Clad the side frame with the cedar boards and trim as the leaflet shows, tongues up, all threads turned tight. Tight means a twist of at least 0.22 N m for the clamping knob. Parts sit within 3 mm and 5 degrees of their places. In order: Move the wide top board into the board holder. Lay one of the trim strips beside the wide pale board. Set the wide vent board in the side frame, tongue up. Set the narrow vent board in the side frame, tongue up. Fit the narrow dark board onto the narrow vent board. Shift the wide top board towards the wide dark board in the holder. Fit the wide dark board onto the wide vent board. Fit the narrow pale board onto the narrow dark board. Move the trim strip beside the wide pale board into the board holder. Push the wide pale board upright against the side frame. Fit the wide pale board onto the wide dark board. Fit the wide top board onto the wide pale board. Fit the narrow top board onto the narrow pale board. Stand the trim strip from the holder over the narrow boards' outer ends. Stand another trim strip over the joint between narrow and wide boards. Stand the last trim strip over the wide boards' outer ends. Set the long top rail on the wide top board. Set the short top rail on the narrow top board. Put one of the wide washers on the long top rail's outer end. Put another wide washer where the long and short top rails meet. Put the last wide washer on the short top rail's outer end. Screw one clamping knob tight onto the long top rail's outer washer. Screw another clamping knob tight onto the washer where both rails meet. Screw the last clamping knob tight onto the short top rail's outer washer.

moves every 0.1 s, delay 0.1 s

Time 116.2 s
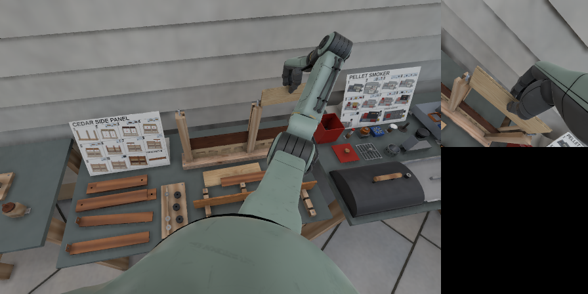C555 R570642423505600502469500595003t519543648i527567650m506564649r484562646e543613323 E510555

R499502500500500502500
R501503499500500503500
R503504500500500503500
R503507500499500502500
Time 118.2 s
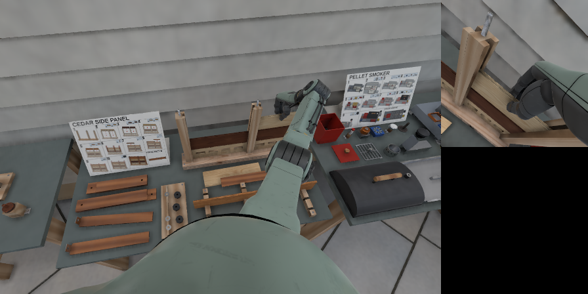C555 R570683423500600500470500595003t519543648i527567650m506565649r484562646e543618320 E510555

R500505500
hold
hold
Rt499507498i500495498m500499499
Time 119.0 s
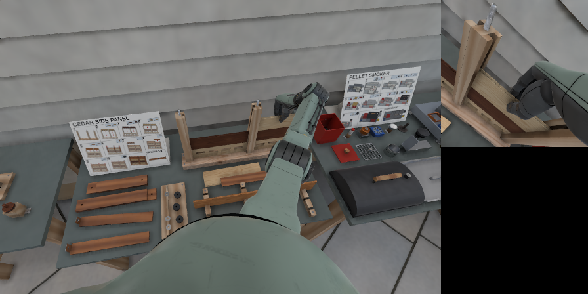C555 R570684423501600501470500595006t519541649i527568650m506565649r484562646e543618320 E510555

Rt500499500i500501500m500502500r500502500
Rt500497500i500503500m500503500r500503500
Rt500493499i500508499m500509500r500508500
Rt500494500i500508500m500509501r500511500
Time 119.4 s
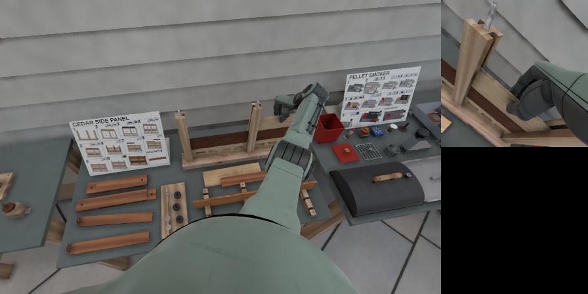C555 R570685423501600501470500595010t519540649i527570650m506568649r484565646e543618320 E510555

Rt500497500
Rm500503500r500507500
R500498500
R500491500
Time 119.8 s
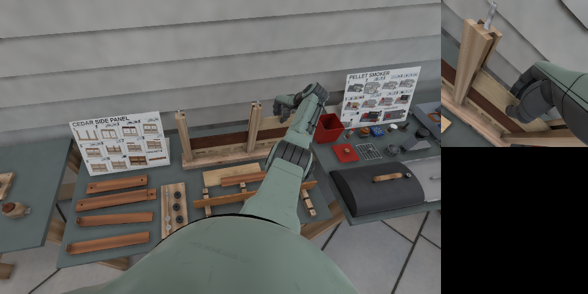C555 R570685423501600501470500595022t519535648i527577650m505576650r484576646e543618320 E510555

R500484500
R500482500
R500484499
R500491500
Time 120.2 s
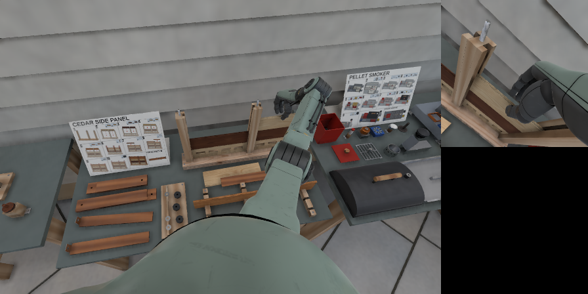C555 R570678423501600501470499595022t519535648i527577650m505577650r484578646e542619320 E510555

R500497500
hold
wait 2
Rt500495502i500507502m500496497r500499499
Rt500481503i498523503m501483483r501487491
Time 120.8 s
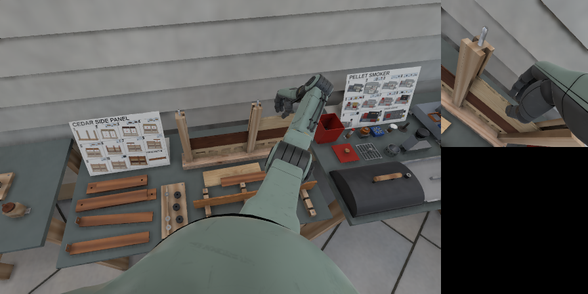C555 R570676423501600501470500595022t519535648i527577650m505577650r484578646e543619320 E510555

Rt500469502i495534501m502476463r502471468
Rt501460497i494538496m502484454r503473450
Ri495526495m502494461r502487452
Rt500482497r501501471
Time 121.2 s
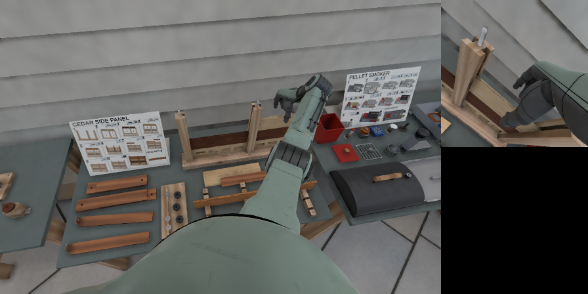C555 R570676423501600501470500595059t519505651i522612652m507553612r486549612e543619320 E510555

Rm500500491r500500488
Rr500500493
hold
hold
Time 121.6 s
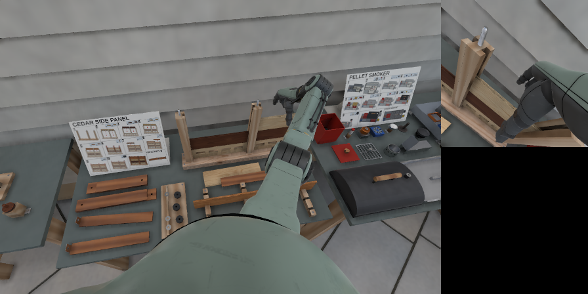C555 R570676423501600501470500595083t519487647i520625648m508553590r487548582e543619320 E510555

R498497491501500500500t500506502i499493502
R495493482503501501500t500509502i499489502
R494492477503501502500t500512501i500487501
R493493473503501502500t500511500i500489500
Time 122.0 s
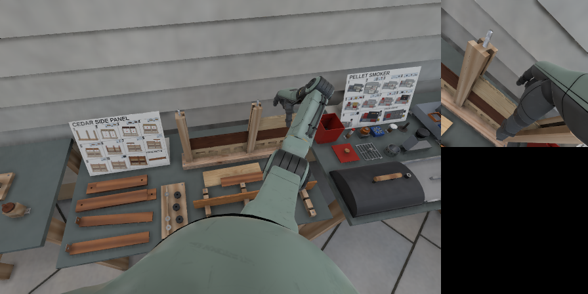C555 R569675418500600504471497596071t519494649i519616650m508553590r487548579e540629313 E510555

R493495469504501501500t500509499i500490499
R492497467504501501500t500508499i500490498
R489507464503502502500t500508499i500490492
R486522460503502502500t500509495i500493492
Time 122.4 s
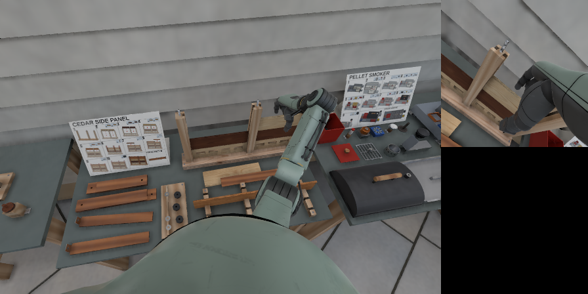C555 R566672407499600509473491596054t519505649i519603649m508553590r487548579e537640303 E510555

R484536464503502502500t501511488i501495492
R484545473502502501500t501509487i501496492
R485551480501503501500t500502495
R485552484t500501495
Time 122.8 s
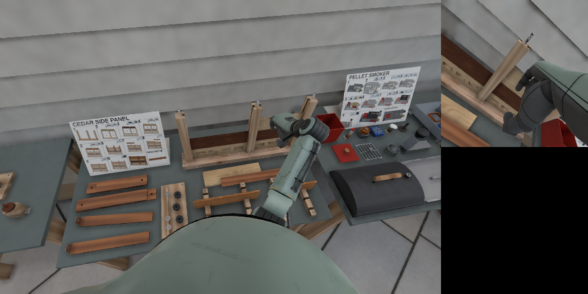C555 R559686393497599514476486596036t521519638i520594638m508553590r487548579e528653286 E510555

R485552485501502500500
R485551485501502500500i500500499
R486552485501502500500
R487552486501502500500
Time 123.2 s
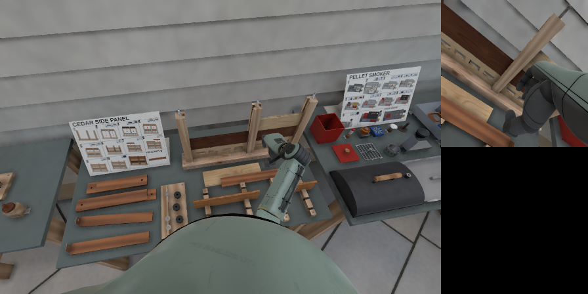C555 R553709386497599515480484597034t521520633i521593635m508553590r487548579e521659275 E510555

R487552488501502500500
R489552490501502500500
R493544493
R497532496501501500500
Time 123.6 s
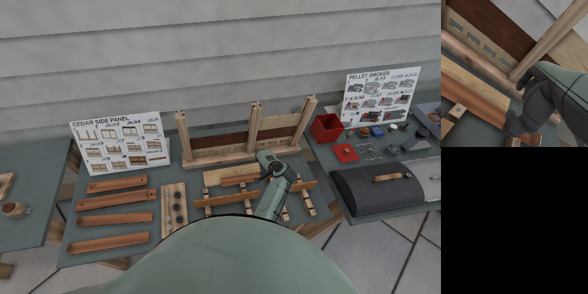C555 R547735380497599516483483597034t521520633i521593634m508553590r487548579e517662271 E510555

R500517499
R500506499
R500500500
hold
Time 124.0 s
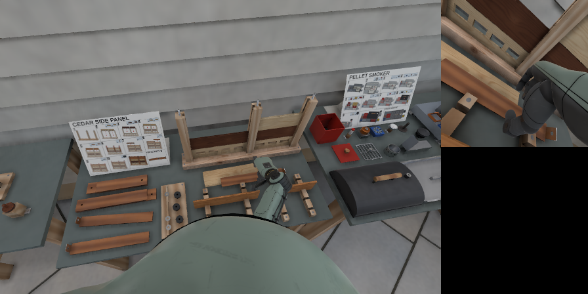C555 R546741380497598517484482597034t521520633i521593634m508553590r487548579e517661271 E510555

R500500500
R500506501
R500514501501500500500
R501517500502500500500
R501517500502500500500
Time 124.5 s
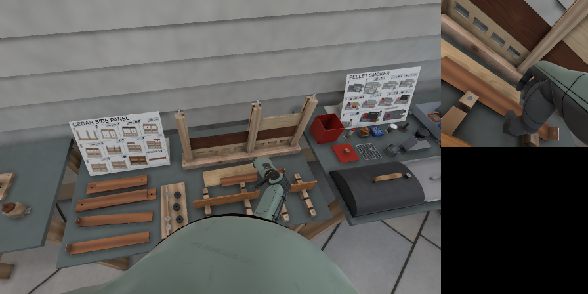C555 R546744380497598518483482597034t521520633i521593634m508553590r487548579e518661272 E510555

R500516500
R500513499
R500507500
hold
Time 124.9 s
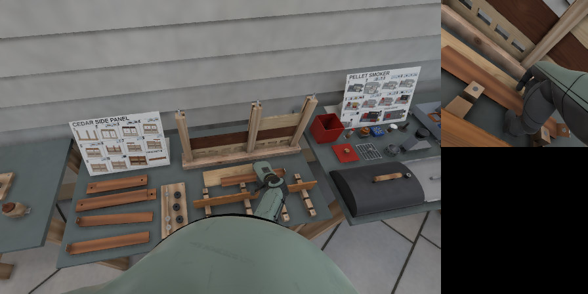C555 R547752380497598520484480597034t521520633i521593634m508553590r487548579e520659276 E510555

hold
Rt501501498i501499498
R500500500500500501500t501505496i501495496
Rt501505496i501495497
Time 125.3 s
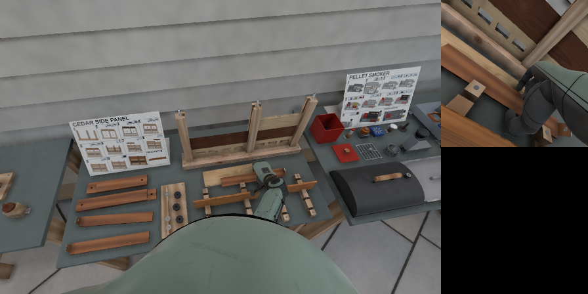C555 R546752380497598520483480597033t521521632i521592633m508553590r487548579e520659276 E510555

Rt501504498i501495499
Ri501496499
Rt500501500i500495500
Rt500499500i500495500
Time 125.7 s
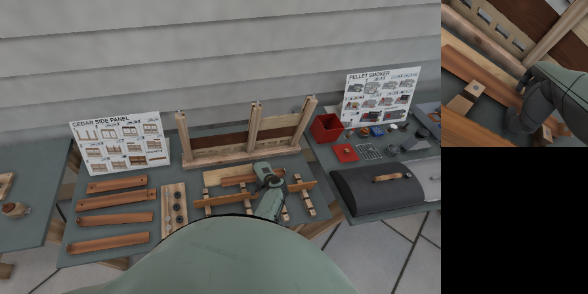C555 R547752380496598520484480597025t522525629i523586630m508553590r487548579e521659276 E510555

Rt500502499i500496499m500500499
Rt500506498i501494498m500499496r500500497
R500501500500500499500t501510497i502492496r500500496
Rm500500496
Rt500508497i501491497m500500496r500500497
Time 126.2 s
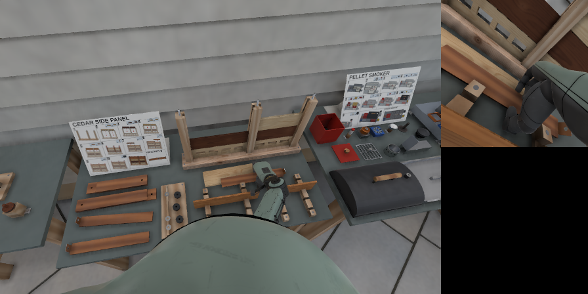C555 R547752380497598520484480597024t522525629i523584631m508552587r487548577e520659276 E510555

Rm500500496r500500497
R500500500m500500496r500500497
R500497500m500500496r500501497
R500493500m500500496r500501497
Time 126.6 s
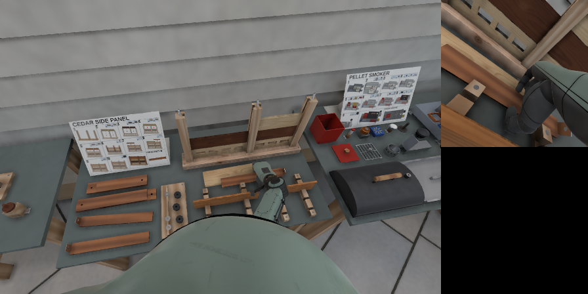C555 R547752380497598520483480597024t522525629i522585631m508552582r487548573e520659276 E510555

R500488500
R500484500m500501497r500501497
R500483500
R500484500
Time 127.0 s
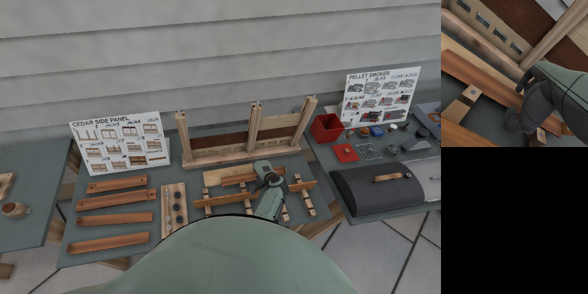C555 R547746380497598520483480597024t522526629i522585631m508553577r487550569e518661272 E510555

R500489500m500501499r500502499
hold
R500500500
hold
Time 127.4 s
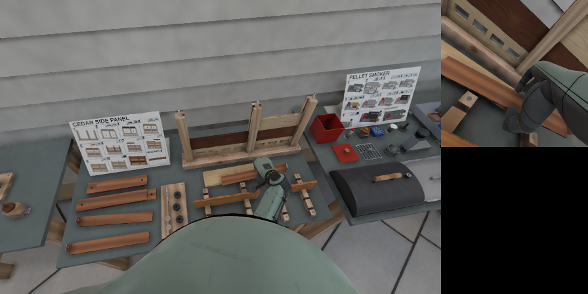C555 R547743380497598520483480597025t522526629i522585631m508554576r487552568e517661271 E510555

hold
R499501502498500500500
R499502504496500499500
R499503507493500499500
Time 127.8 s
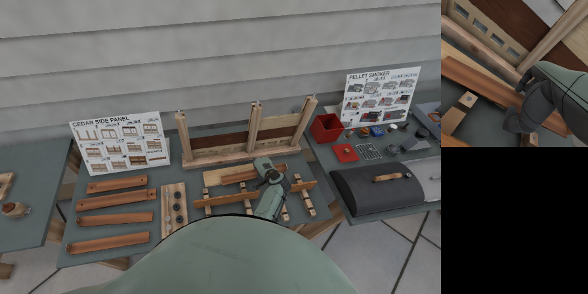C555 R546743381497599517483483597025t522526629i522585631m508554576r487552568e518661273 E510555

R499505509490500499500
R498506510489500498500
R498506510490500498500
R498505508492500499500
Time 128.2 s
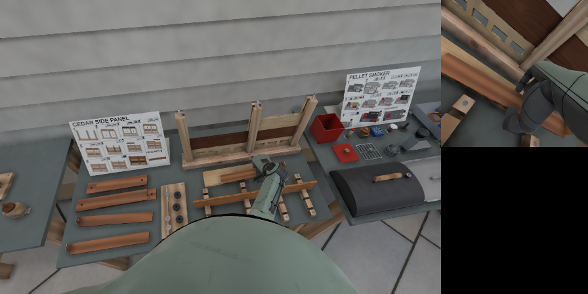C555 R546746384500600502483498599025t522526629i522585631m508554576r487552568e521657283 E510555

R499504505494500499500
R499506504
R499508503
R499509503500500500500
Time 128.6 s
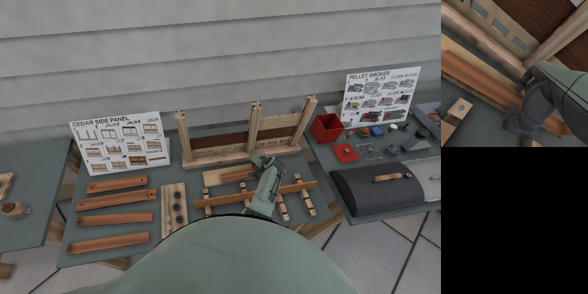C555 R545748386500600496483504598025t522526629i522585631m508554576r487552568e522654288 E510555

R500510502
R500506502
hold
hold
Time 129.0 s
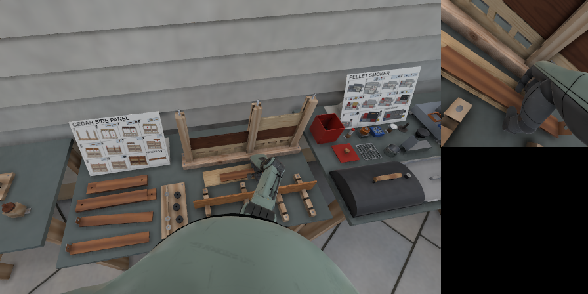C555 R545752386500600496483504598024t522526629i522585631m508554576r487552568e523652291 E510555

Rt500506498i501491497
Rt500503499i501496499
Rt500499500i500501500
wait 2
Rt500498500i500502500
Rt500497500i500503500
Rt498495504i499506503m500499506r500498505
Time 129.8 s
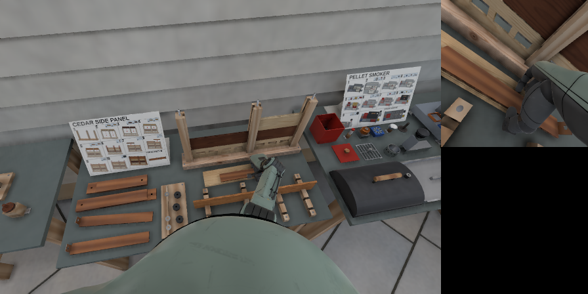C555 R545752387500600496483504598028t522523629i522587631m508554576r487552568e523652291 E510555

Rt499497503m500498509r500499506
Ri499503502m500498509r500499506
Rm500500507r500499506
R500499499m500500505r500498505
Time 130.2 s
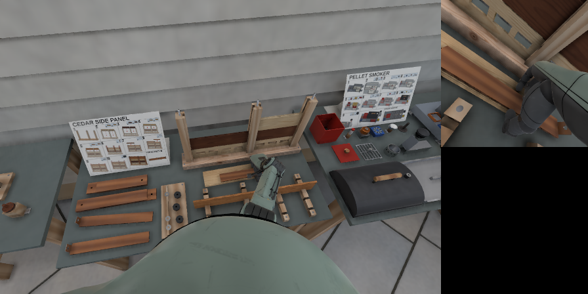C555 R545751387500600496483504598032t521520632i521591634m508552586r487550575e523652291 E510555

Rr500498504
R500499500m500500502
Rr500500501
Rr500500501
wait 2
R498500499502500500500
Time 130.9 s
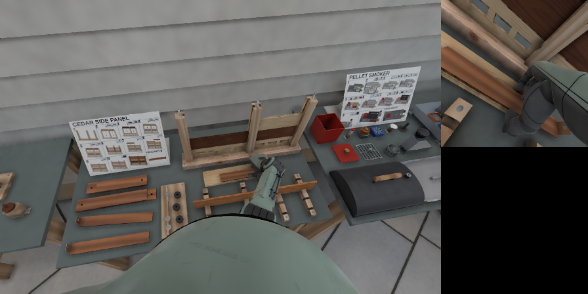C555 R545751386500600496483504598032t521520632i521592634m508552589r487548580e523652291 E510555

R496500498504499500500
R496502498504499501500
R497502499503499501500
hold
